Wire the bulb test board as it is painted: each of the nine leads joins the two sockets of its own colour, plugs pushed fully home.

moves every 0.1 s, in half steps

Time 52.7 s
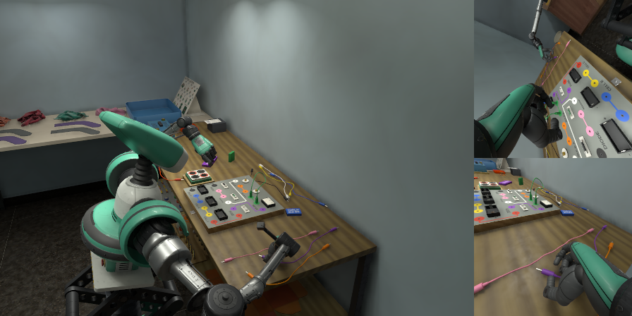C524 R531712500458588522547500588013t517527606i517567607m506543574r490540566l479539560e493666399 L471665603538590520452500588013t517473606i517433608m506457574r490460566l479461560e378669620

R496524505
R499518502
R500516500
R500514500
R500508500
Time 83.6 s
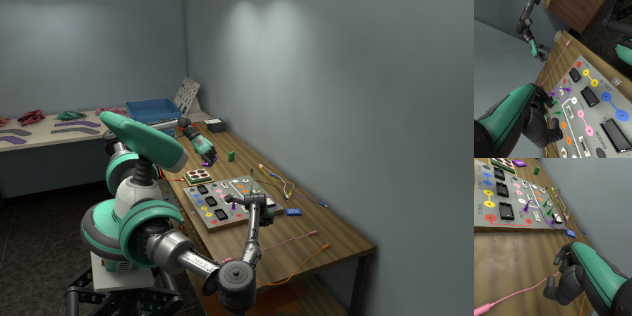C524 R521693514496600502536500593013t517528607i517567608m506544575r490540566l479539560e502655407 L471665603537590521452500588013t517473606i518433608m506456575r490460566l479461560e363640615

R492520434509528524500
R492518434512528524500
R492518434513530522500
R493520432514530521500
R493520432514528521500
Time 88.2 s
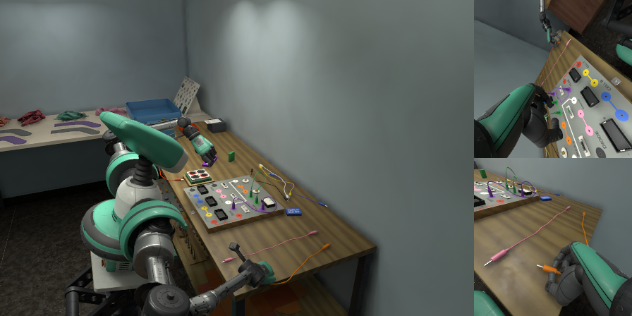C524 R516717477470588536576499565000t519535605i519556607m507544567r490540559l479540554e463648380 L471665603537590521452500588013t517473606i518433608m506456575r490460566l479461560e363640615

R498488499 Lt499508501i499492500
R502468501m500500497l500501498 Lt499507500
R508438506503500500500t501516491i503485490r500501498
R516420512505498496500t500511494i502489493m500501498
R532414524512498487500t500507497i501492496m500501498l500501499
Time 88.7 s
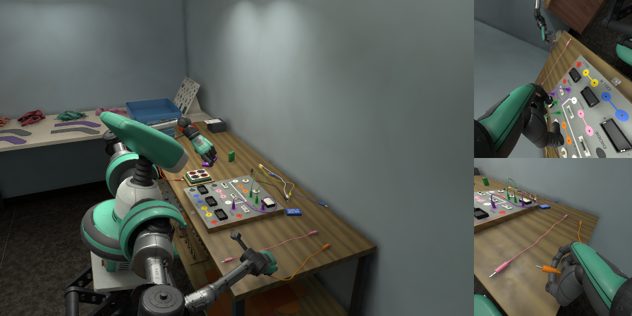C524 R518704479472588538576497565000t518535606i522556608m507544563r490541556l478541551e461648380 L471665603537590521452500588024t516480606i517425608m506456575r490460566l479461560e363640615

R550418537518498479500t501507496r499501499
R565426547522498474500r499502499 L500500500
R572434551523498472500t502509495i502491495
R572438551526498472500
R572438551527498470500t501511494i502490493m500500501
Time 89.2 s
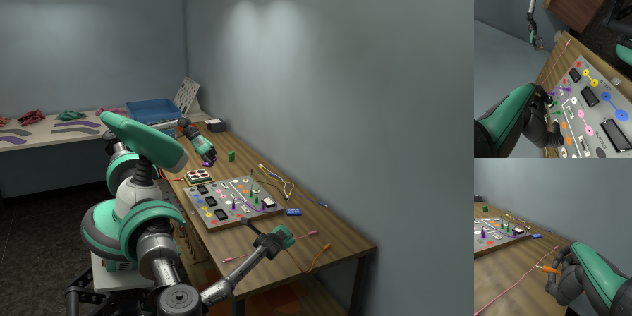C524 R536686491491583555570467563001t518534606i519556608m507545562r490543555l478542551e471650383 L471665603537590521452500588024t516480606i517425608m506456575r490460566l479461560e363640615

R573438553527500470500t501513493i502488492
R573438553526500472500t502515492i503486491
R573440553526500472500t502516491i503485490
R572440551526498472500t502518489i503483488
R572440551526498472500
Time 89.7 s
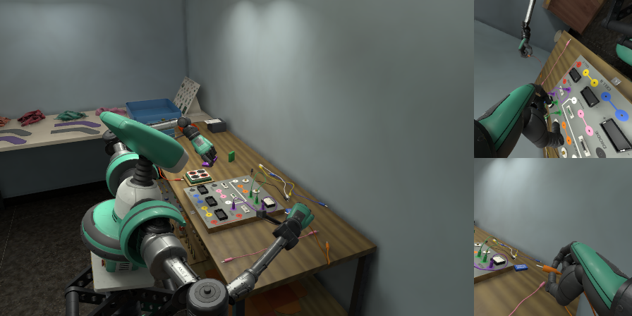C524 R555670506508569572557437553000t518535606i519555607m507545563r490543555l478542551e485654391 L471665603537590521452500588024t516480606i517425608m506456575r490460566l479461560e363640615

R573440553526500472500
R572440554527500470500
R572438554527498470500e555582574
R572438551527498470500e551598591
R571436546526500472500e545596606
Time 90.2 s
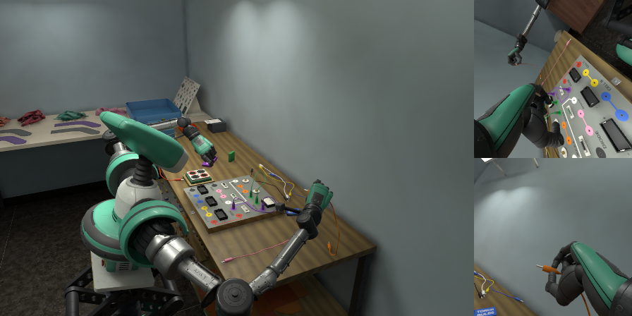C524 R575653520521546586537415536000t518535606i519555607m507545563r490543555l478542551e500670408 L471665603537590521452500588024t516480606i517425608m506456575r490460566l479461560e363640615

R563430540525502474500
R550418533524500478500
R529416522516500485500
R512424511
R503442502502502497500t503516491i503485490
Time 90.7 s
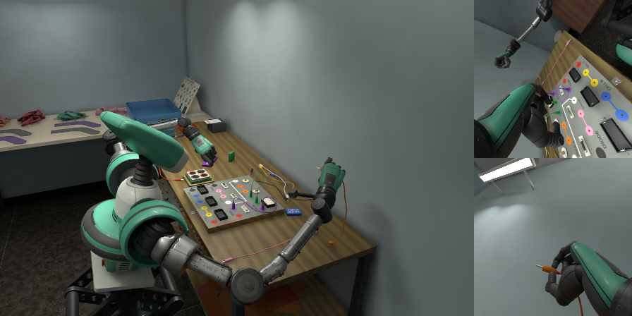C524 R584633527526531591525406524000t518535606i519555607m507545563r490543555l478542551e508676428 L471665603537590521452500588024t516480606i517425608m506456575r490460566l479461560e363640615

R500458500t502511494i502489493m500501499 L501498498
R500468500t501507497i501492496 L513498490
R500470500 L526498479
R500472500 L545500464501500496500
R500470500t501508496m500499500 L559498452503502492500
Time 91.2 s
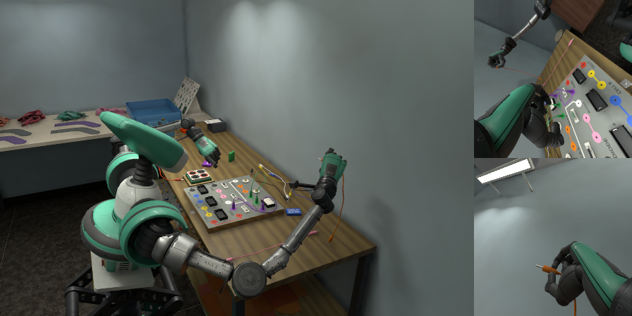C524 R584625527527530591525406524001t518534606i519555608m507546562r490543555l478542551e510671428 L478665598539590521452500588024t516480606i517425608m506456575r490460566l479461560e370645619

R500470500e506476499 L572496441507502488500
R500470500e504476498 L579494435509502484500
R498470499e506478499 L585494431509502482500
R498470499e504480501 L584494428509502482500e610540500
R501462498e506474502 L583494430510502480500
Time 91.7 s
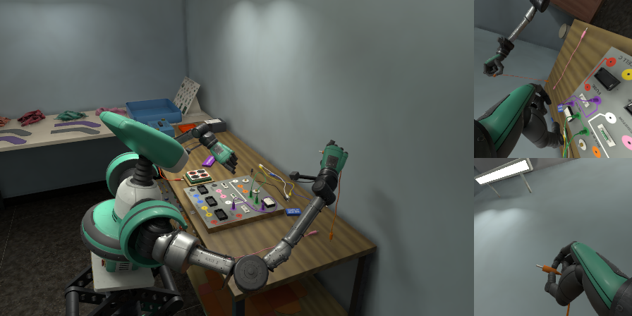C524 R584618527527530591525406524001t518534606i519555608m507545562r490543555l478542551e511666428 L497663583549583526453500588024t516480606i517425608m506456575r490460566l479461560e399664624

R498446499e508466506 L583494433510504480500
R497428500e510452510 L583496433509504482500
R497408500e511440516 L583496433509504482500
R492392504e508428519 L583496433510502480500
R486390509e506426522 L583498433510502480500
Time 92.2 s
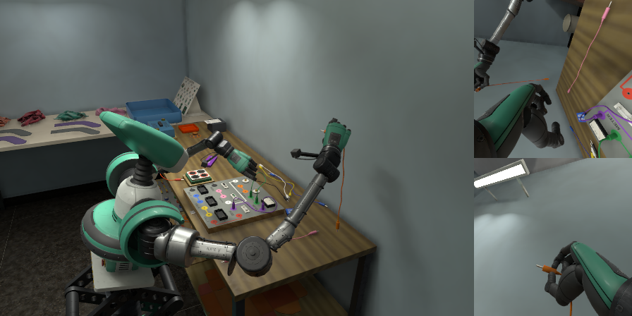C524 R584596528527531591525406524001t518534606i519555608m507545562r490543555l478542551e514653431 L521661563563570532455500589024t516480606i517425608m506456575r490460566l479461560e424668618

R476392515t501509495i502492495m500500501e502428521 L583496433510504480500
R470406520t501511494i502490494e498434519 L583498433509504482500
R466426522t501508496i501492495e496446512 L583496433507504480500
R465448524e495462506 L583498433507504480500
R468472523e496476499 L585498434510504480500
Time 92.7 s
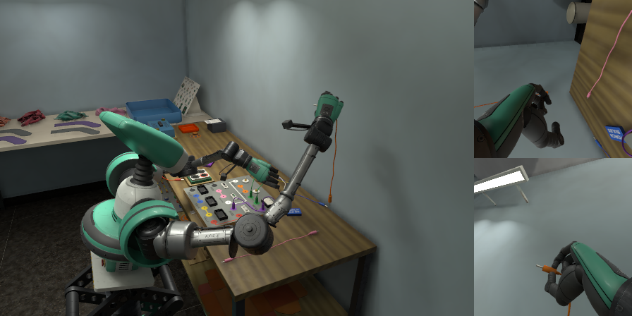C524 R576576533527531591525406524001t519534606i519555608m507545563r490543555l478542551e513638435 L543660545575557534458500591024t516480606i517425608m506456575r490460566l479461560e444669605

R469490522e496486492 L584498435509502482500
R469498522e496490489 L579496439508502483500
R466500522e496490489 L568498446505502486500
R464498525e492484487 L553498460
R466498525501498498500e494480491 L536500475
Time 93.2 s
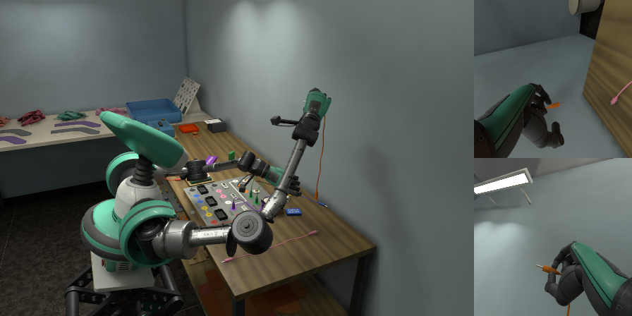C524 R568576539527530591525406524001t519534606i519555608m507545563r490543555l478542551e512634433 L560658531580548536459500591024t516480606i517425608m506456575r490460566l479461560e457667591

R473500520e494484491 L518502489
R482500514e496490495 L507502498
Re497492500
L499500502
hold
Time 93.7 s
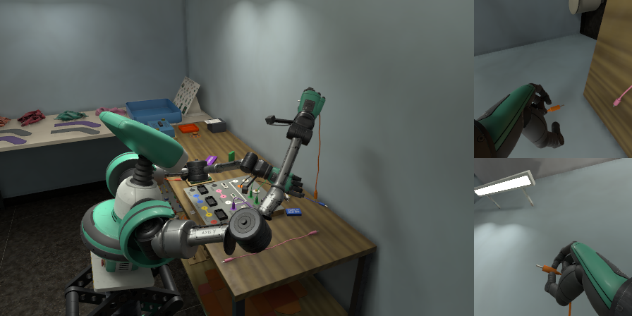C524 R565576541527530592524406524001t519534606i519555608m507545563r490543555l478542551e511632432 L562659530580547536459500591024t516480606i517425608m506456575r490460566l479461560e459667589

R500498500
hold
hold
R497498500
R497498500 L499498502
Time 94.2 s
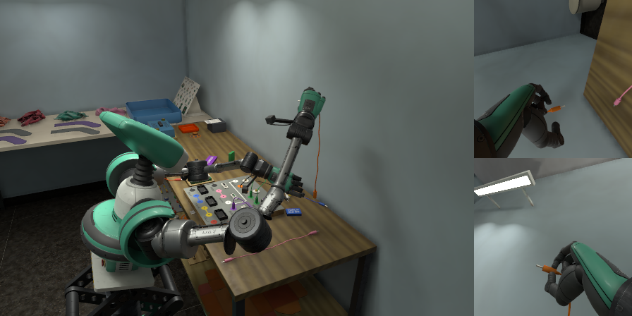C524 R565576541527530592524406524001t519534606i519555608m507545563r490543555l478542551e511631432 L562658530580547536459500591024t516480606i517425608m506456575r490460566l479461560e459667589

hold
hold
hold
hold
hold
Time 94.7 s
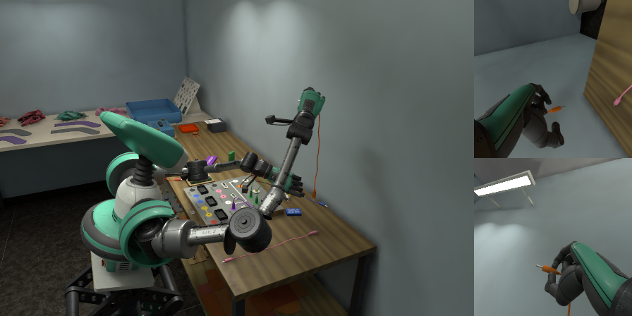C524 R564576541527530592524406524001t519534606i519555608m507545563r490543555l478542551e511631432 L562658531580547536459500591024t516480606i517425608m506456575r490460566l479461560e459667589

hold
hold
hold
hold
hold
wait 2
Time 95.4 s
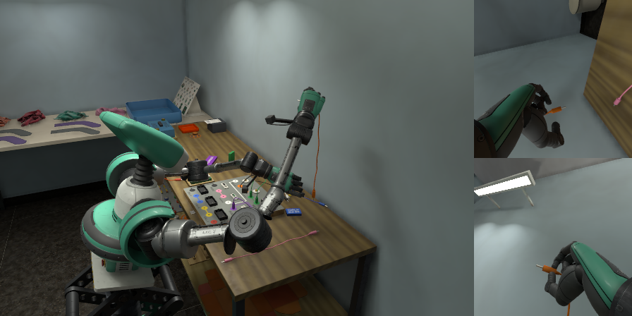C524 R565576541527530592524406524001t519534606i519555608m507545563r490543555l478542551e511631432 L562658531580547536459500591024t516480606i517425608m506456575r490460566l479461560e459667589

hold
hold
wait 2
L516500495501500498500t501496500i501505500
L534504491
L556506489503500492500i500505500
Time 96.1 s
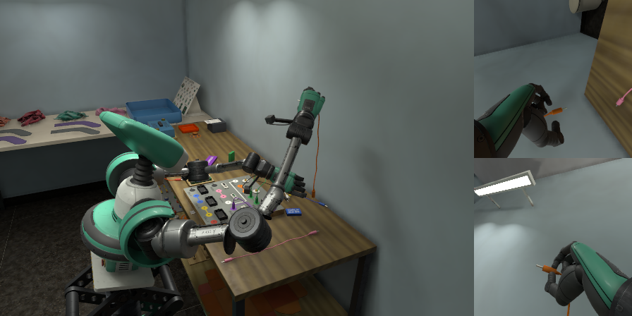C524 R564576541527530592524406524001t519534606i519555608m507545563r490543555l478542551e511631432 L565659530581547536459500591020t517478606i517429608m506456575r490460566l479461560e460666587

L569506492506500489500t500498500i500504500
L563504500504500491500t500498500
L547500508t500497500
L524500508t500501500
L506498505t500499499i501504499m500500499r500500499l500500499
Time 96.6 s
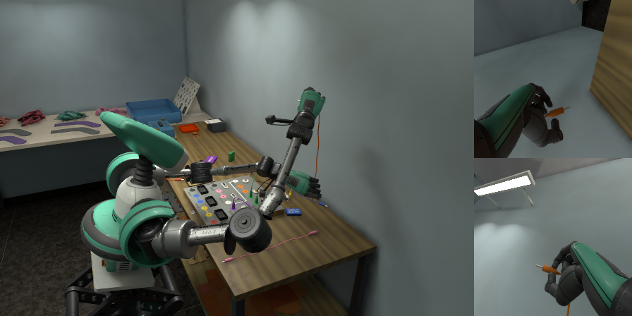C524 R565576541527530592524406524001t519534606i519555608m507545563r490543555l478542551e511631432 L578660530583542537459500591014t517474606i517433608m506457575r490460566l479461560e464664580

R497500500 Lt500499500i500501500m501500500r499500500l500500499
Li500502500m501500500
Lt500499500i499499500m500500501r500500501l500500501
Lt500498500i500502500m499500500
Lt501495500i501505500
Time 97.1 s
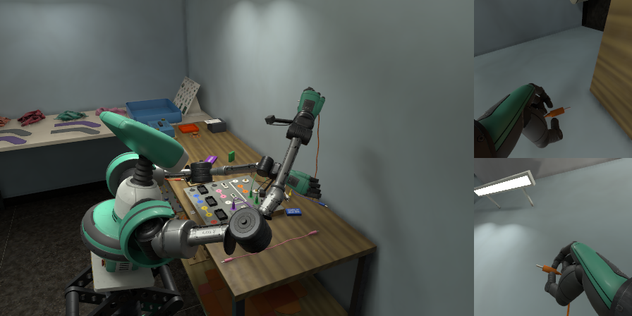C524 R564576541527530592524406524001t519534606i519555608m507545563r490543555l478542551e511631431 L578660530583541537459500591012t517473606i517435608m506457574r490460566l478461560e464664580

hold
Lt500496500i500505500
Li500505500
Lt500498500i501505500
Lt500498500i501505500
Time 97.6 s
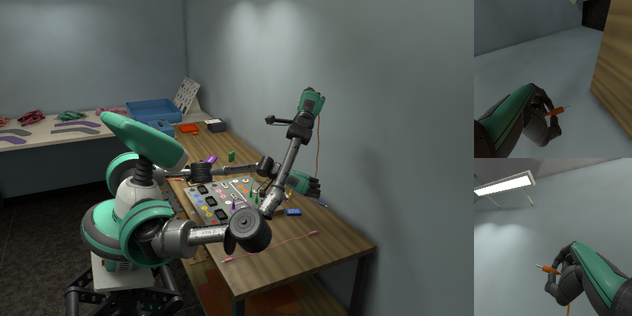C524 R564576541527530592524406524001t519534606i519555608m507545563r490543555l478542551e511631431 L578660530583541537459500591003t517467606i518442608m506457574r490460566l478461560e464664580

Lt500499499i500503499
Lt501491495i501509494m500500498r500499498l501500498
Lt502484491i503515489m500500497r500500497
Lt503481489i504518488m500500497r500500497l501500497
Li504517489m500500497r500500497
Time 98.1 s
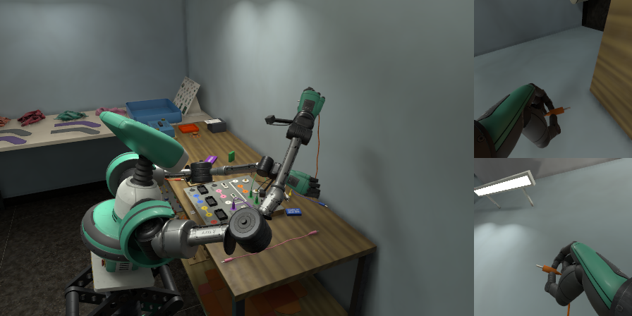C524 R564576541527530592524406524001t519534606i519555608m507545563r490543555l478542551e511631431 L578660530583541537459500591000t517465605i519445607m506457571r490460564l479461558e464664580

Lt502482491m500500497r500500497l501500497
Lm500500497r500500497
Lm500500497r500500497l500500498
Lm500500497r500500497l500500498
B495505500
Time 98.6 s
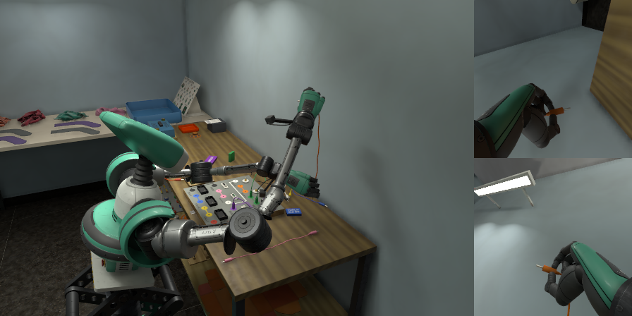C524 R564576541527530592524406524001t519534606i519555608m507545563r490543555l478542551e511631431 L578660530583541537459500591000t517465605i519445607m506457566r490460559l479461554e464664580

Lm500500497r500499498l500499498 B486515500
B475526500
B468533500
Lm500499499r499499499l500499499 B466536501
B469533501
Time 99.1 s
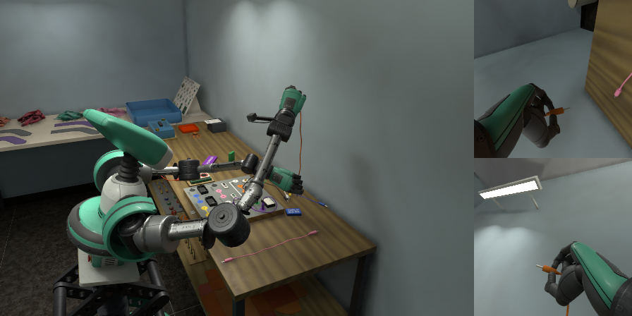C524 R547576548526530592524406524001t519534606i519555608m507545563r490543555l478542551e494631438 L561659537583541537459500591000t517465605i519445607m506456563r490459557l479460552e448664587

B476526500
Lm500499500r500498499l500499499 B486515500
hold
L508504496
hold
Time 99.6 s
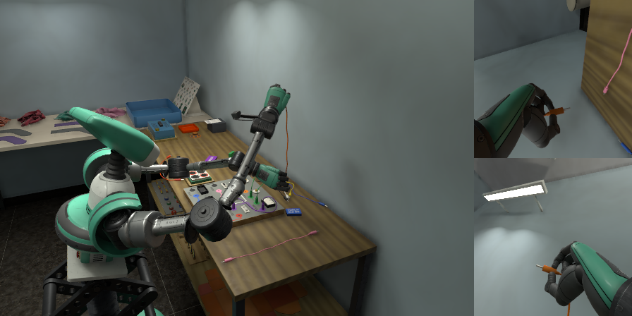C524 R539576552527530592524406524001t519534606i519555608m507545563r490543555l478542551e485631442 L553660541583541537459500591000t517465605i519445607m506455563r490457556l478458551e438664591

hold
hold
hold
hold
hold
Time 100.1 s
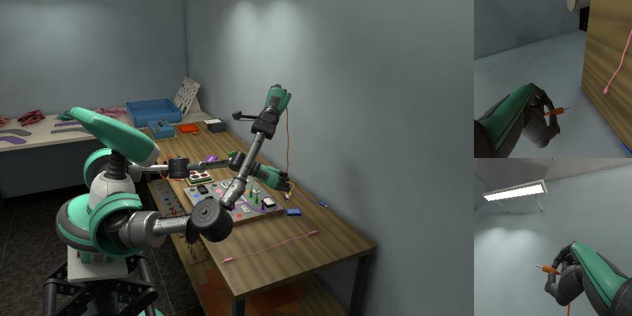C524 R538576552526530592524406524001t519534606i519555608m507545563r490543555l478542551e485631442 L553659541583541537459500591000t517465605i519445607m506455563r490457556l478458551e438664590

hold
hold
R496514505497500500500 L493500510
R495530514493502502500 L488502523
R490550527485502506500 L483506540499502502500
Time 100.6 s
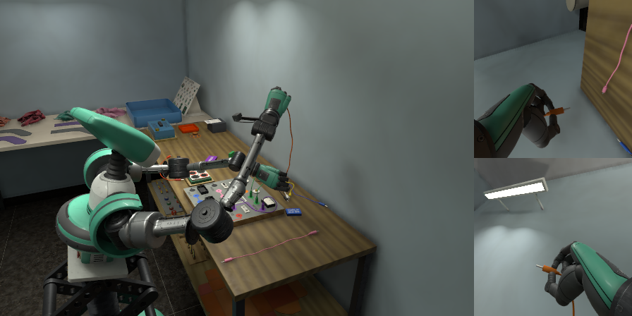C524 R539579553527532591525407526001t519534606i519555608m507545563r490543555l478542551e485631441 L552660543583541537459500591000t517465605i519445607m506455563r490457556l478458551e437665592

R484560541478504506500 L476508552499504502500
R480572553470504507500 L468508566499508504500
R477574560464504505500t501509496e484448521 L463510575498510506500
R477572560460504503500t501511495i502490494e488452533 L463510582497512508500
R477566560460502500500t502513493i503488492e492462541 L462512584497512508500
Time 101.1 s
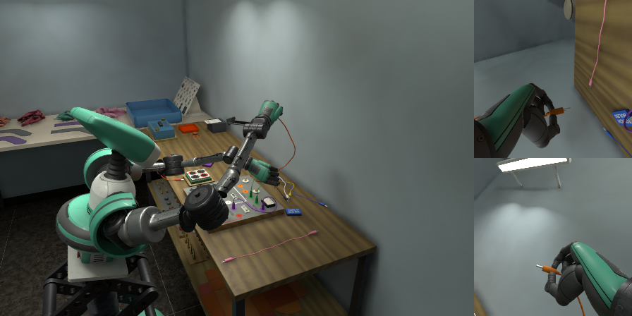C524 R534598566527556578531418548001t518535606i519555608m507545563r490543555l478542551e481620444 L544663559584545531465500594000t517465605i519445607m506455563r490457556l478458551e428668606

R478560559461500496500t502515492i503487491e497474550 L462512584497512508500
R478556559460500493500t502513493i503488492e497476558 L460512583497512508500
R479554557463498490500t501508496i502492495m500500499e497482560 L460514583498514509500
R479550557464496488500 L462510584498514509500
R479548554464496485500 L463510582498512509500
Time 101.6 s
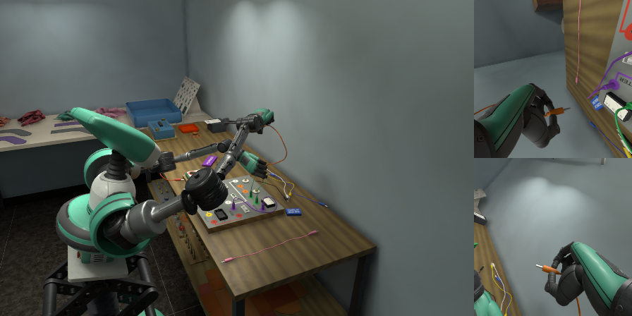C524 R529614580531577556525437573001t519534606i519556608m507545562r490543555l478542551e481615459 L535666581584551520476500597000t517465605i519445607m506455563r490457556l478458551e416669618

R480548553465496484500 L463512582497512508500
R480546550467494480500 L460514583498512509500
R482544551468492479500m500500501 L462512584500512507500
R480542550470490477500e486496565 L463512582500512507500
R482544547471490476500t501509496e483496560 L463512582500514507500
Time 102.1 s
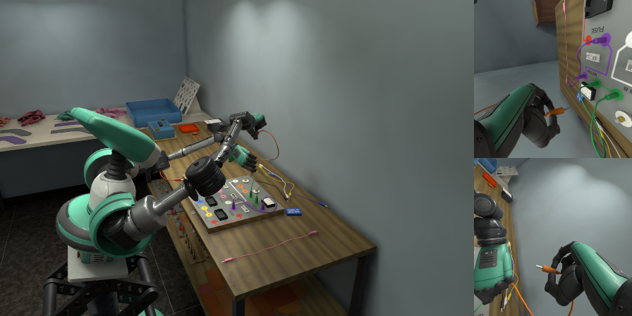C524 R525625591541584536512456589001t519534606i520556608m507545562r490543555l478542551e478614475 L526669600582556512486500599000t517465605i519445607m506455563r490457556l478458551e407671624

R484552541472488474500t501508496e486502549 L461516581498514509500
R488560536475488474500 L464524578498512509500
R491570528476488472500 L467540570501512508500
R493580522478486473500 L471554561501512508500
R496588515479484472500e502514514 L476566552500510507500
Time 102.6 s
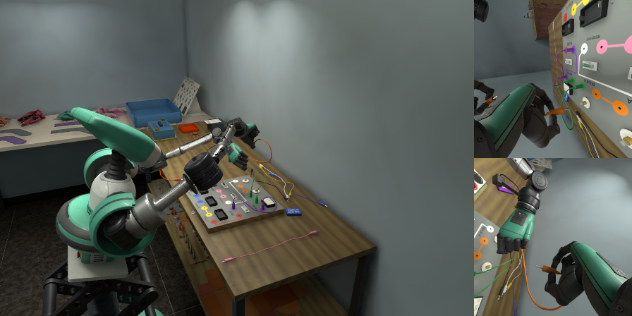C524 R523640600558579521495478597001t519534606i520556608m507545563r490543555l478542551e476616486 L517677619579561502498500600000t517465605i519445607m506455563r490457556l478458551e404671625

R500588507482484471500e503510510 L482568544501508506500
R503582500483484472500e505510504 L487568530
R505574494485486476500e507512500 L491560516500502503500
R504558491489488482500e508510496 L495546506
R504542491492492487500e504504495 L498532503
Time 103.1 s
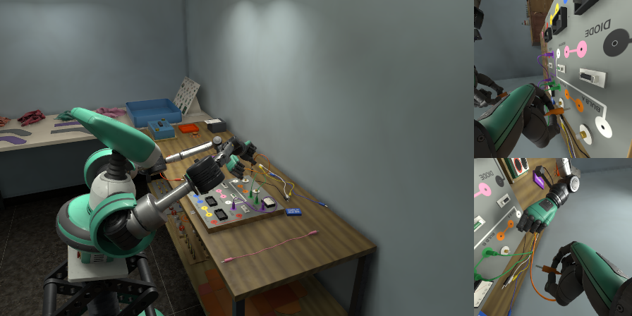C524 R524662601573566519477498597001t519534606i520556608m507545563r490543555l478542551e478619487 L513695628577564497503501600000t517465605i519445607m506455563r490457556l478458551e403675624

R502520494 L499516502
R500508497498498499500
hold
hold
hold
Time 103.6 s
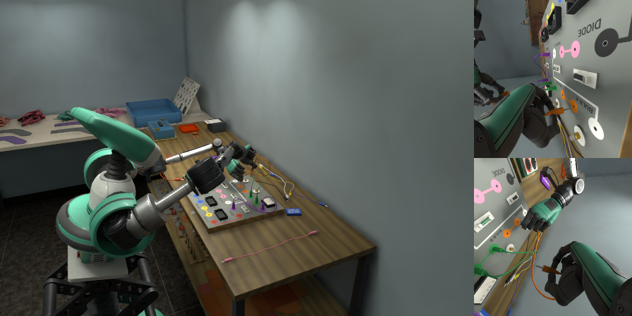C524 R524665600574564519475500597001t519534606i520556608m507545563r490543555l478542551e478619486 L513697628577564498503500600000t517465605i519445607m506455563r490457556l478458551e403676624

hold
hold
R501498498
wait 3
Rt502508496
hold
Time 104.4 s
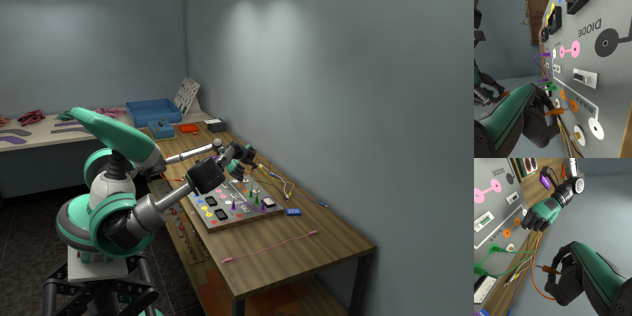C524 R525665600574564519475500597001t519534606i520556608m507545563r490543555l478542551e478619486 L513697628577564498503500600000t517465605i519445607m506455563r490457556l478458551e403676624

hold
hold
hold
L501506496
L502512494
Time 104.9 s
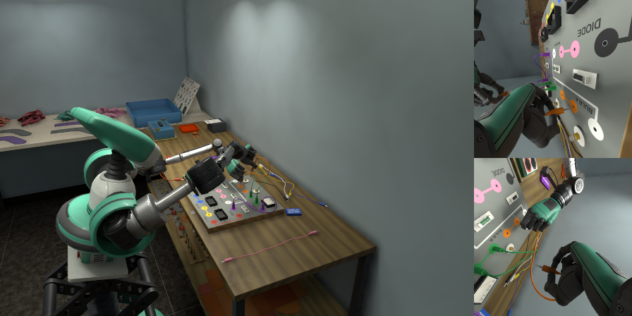C524 R525665600574564519475500597001t519534606i520556608m507545563r490543555l478542551e478619486 L513697628577564498503500600000t517465605i519445607m506455563r490457556l478458551e403676624

L501514496t504483490
L501510498
L498508499
L498508499
hold
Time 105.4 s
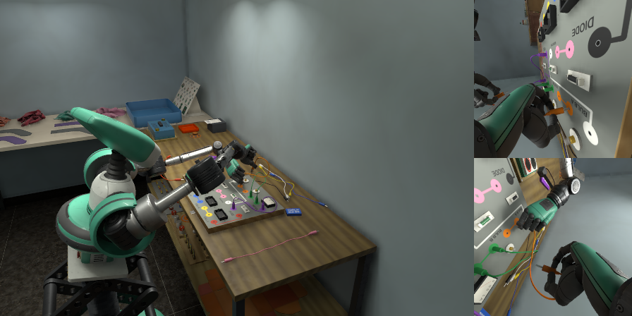C524 R524665600574564519475500597001t519534606i520556608m507545563r490543555l478542551e478619486 L513701627577564498503500600000t517465605i519445607m506455563r490457556l478458551e403677624

hold
hold
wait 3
L496502502
L492502504
L488502506
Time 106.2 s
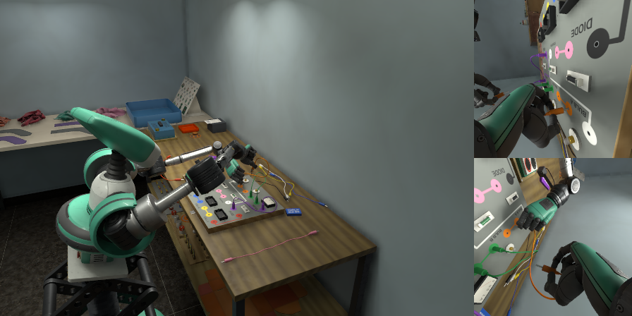C524 R525665600574564519475500597001t519534606i520556608m507545563r490543555l478542551e478619486 L513701627577564498503500600000t517465605i519445607m506455563r490457556l478458551e402677624

L488504506
L492508504
L496514502t503481489i504518488
L498516503e497498500
L498520503e499498502
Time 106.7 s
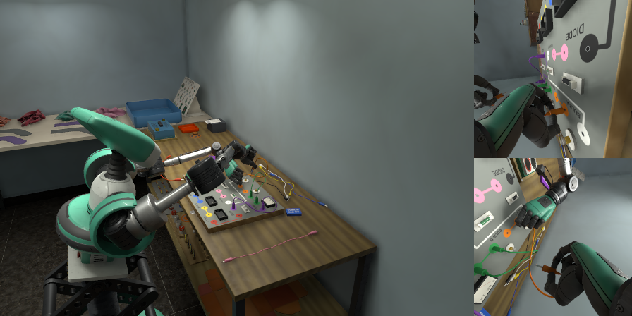C524 R525665600574564519475500597001t519534606i520556608m507545563r490543555l478542551e478619486 L511702628577564498503500600000t517465606i519445608m506455563r490457556l478458551e401678624

L498524506
L500528507
L500528507
L500532507
hold
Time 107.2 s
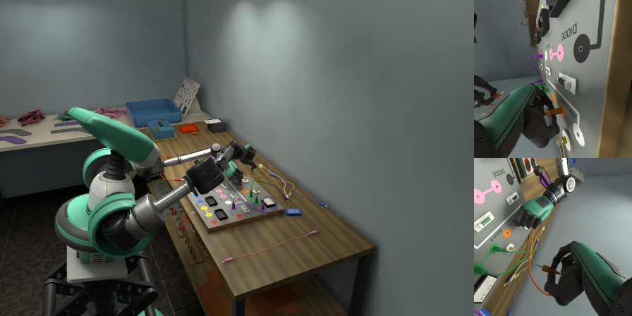C524 R524665599574564519475500597001t519534606i520556608m507545563r490543555l478542551e478619486 L511704628577563498503501600000t516464605i519444607m506455563r490457556l478458551e401678624

hold
hold
L500528507
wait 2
L499520504t504485493i503517490m500500501r500500501l500500501
L500512503t503494497i501506495m500501505r500502503l500500503
L500508500t502504501i499494499m500502508r500503506l501502506
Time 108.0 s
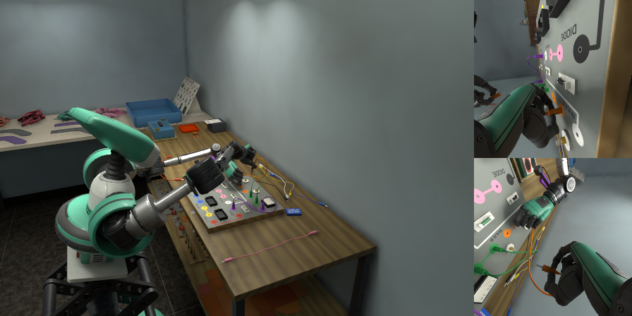C524 R524665599574564519475500597001t519534606i520556608m507545563r490543555l478542551e478619486 L511704628577564498503501600000t515464604i519444607m506455565r490458557l478458552e401678624

L500506500t502507502i499490500m500501506r500502508l501502507
L500502500t502509503i499490501r500501507
L500494497t501506501i499494501m500500504r500500506l501501503
L490482497t500502500i500499500m500500504l500500501
L478468499m500499506l500500501
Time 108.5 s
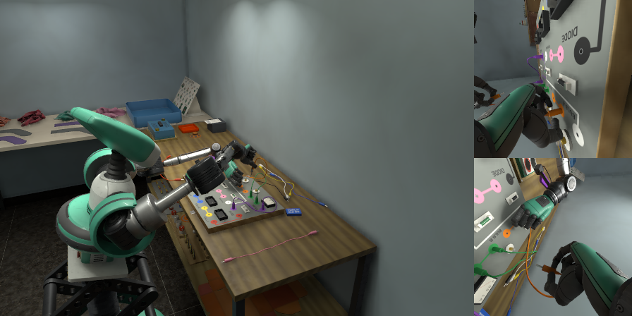C524 R524665600574564519475500597001t519534606i520556608m507545563r490543555l478542551e478619486 L511704628577564498503500600013t518473607i517433608m506457572r490460567l479461559e400678625

L474444501500498500500m500500503
R498500503 L474424498499494504500m500500501r500500499
R494506511 L462416491500488510500m500500499r500500498
R491512526 L442424484500480517500e438466529
R484520545 L421438478497476520500e417464530
